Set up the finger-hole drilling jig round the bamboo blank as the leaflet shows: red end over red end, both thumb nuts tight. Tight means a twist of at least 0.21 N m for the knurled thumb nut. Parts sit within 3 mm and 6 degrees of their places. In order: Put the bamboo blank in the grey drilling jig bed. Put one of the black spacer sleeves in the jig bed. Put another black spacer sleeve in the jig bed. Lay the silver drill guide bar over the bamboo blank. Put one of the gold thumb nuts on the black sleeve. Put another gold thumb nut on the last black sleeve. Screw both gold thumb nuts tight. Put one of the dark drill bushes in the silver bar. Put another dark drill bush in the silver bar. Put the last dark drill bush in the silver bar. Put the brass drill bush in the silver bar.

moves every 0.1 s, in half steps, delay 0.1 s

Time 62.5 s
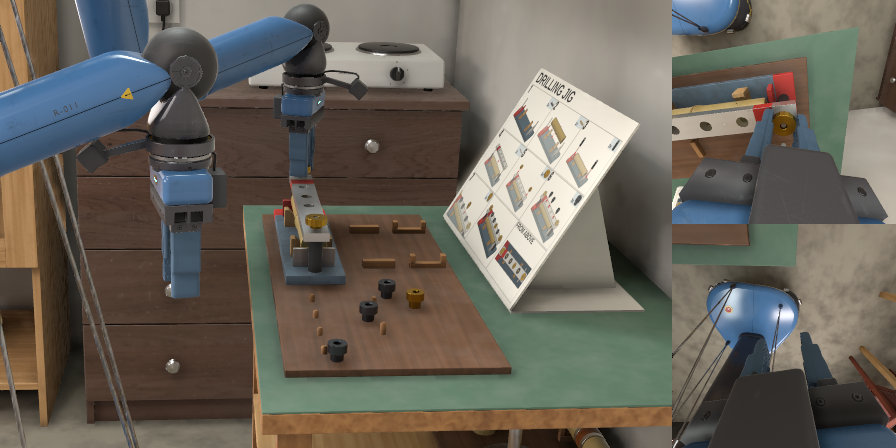C517 R465600519500600499537499407041e392560492 L490610673500600500541500591028e431562620

R526500567502466501500 L500502503500608500500
R526500567502468501500 L500502503500610500500
R528500568502468501500 L500502503500610500500
R526500567502466501500 L500502503500608500500
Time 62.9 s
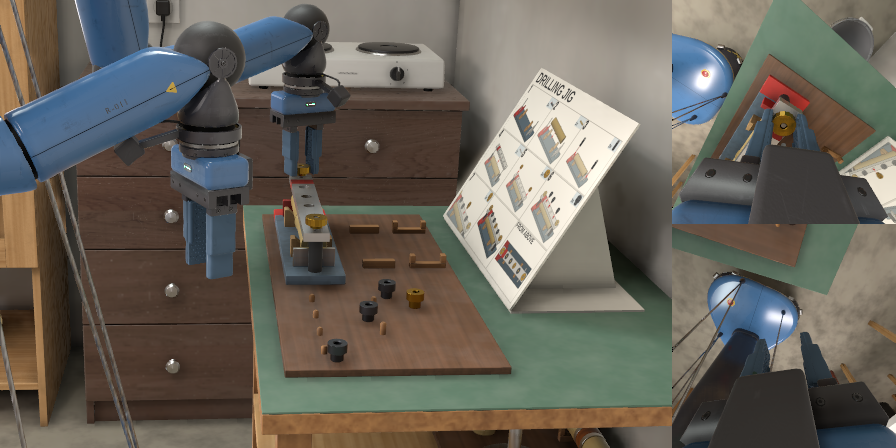C517 R470600534500600499560500420041e405563495 L490610673500600500595500531028e431562620

R526498567500466500500 L500502503500608500500
R526498567501468498500 L500502503500610500500
R526500567503468500500 L500502503500610500500
R526500567502468501500 L502502504500608500500
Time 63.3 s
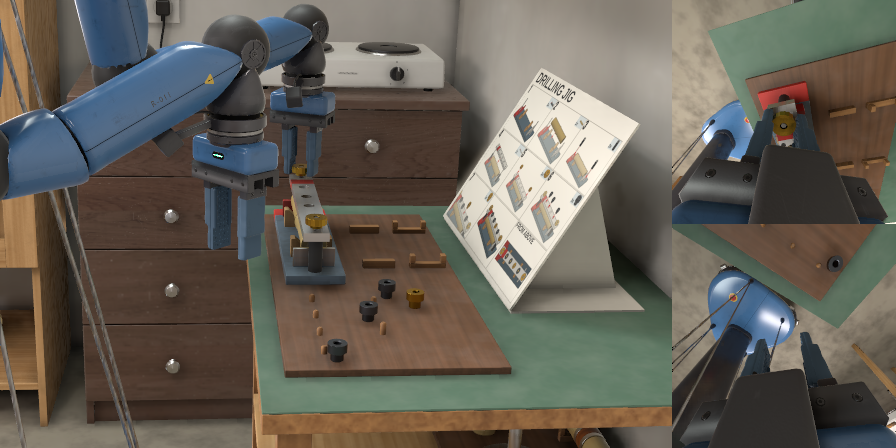C517 R476600549500600500578500438041e416564502 L490610673500600500586500450028e430562620

R526500567500466500500 L503502502500608500500
R528500568500466500500 L503502502500610500500
R528500568500468500500 L503502502500610500500
R526500567500468500500 L503502502500608500500
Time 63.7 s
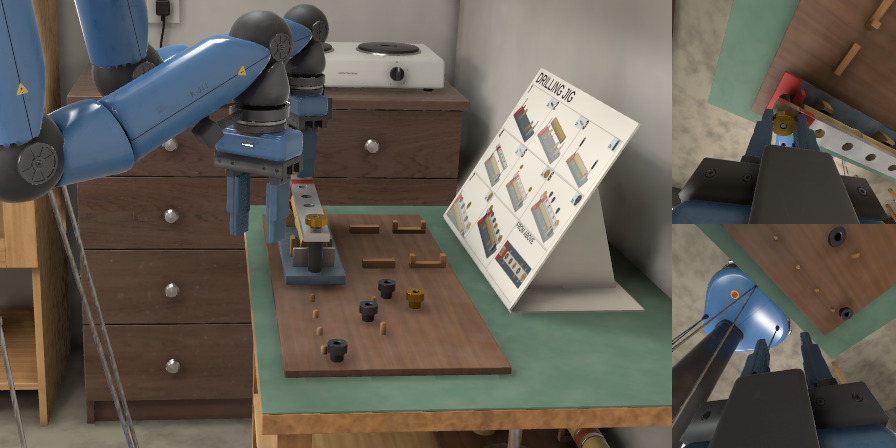C517 R482600564500600499592500460041e426562512 L490610673500600500520500402028e431562620

R526500567502468501500 L503502502500608500500
R526500567503468500500 L502500501500608500500
R526500567501468498500 L502500501500610500500
R527500566500466500500 L502500501500610500500
